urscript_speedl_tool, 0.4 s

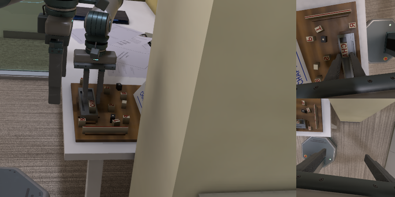R -151 413 827, 0 100 0, 10 0 -100, 128. L -102 628 1174, 0 100 0, -98 0 -21, 30. Camera 686, 6 45 89, 99 -13 0

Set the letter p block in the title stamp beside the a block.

speedl(in_tool([0.000, 0.000, 0.000, 0.00, 0.00, 0.00]), a=5) # right
rq_move(0) # right
speedl(in_tool([0.011, -0.015, -0.094, 0.00, 0.00, 0.02]), a=5) # left
rq_move(196) # left
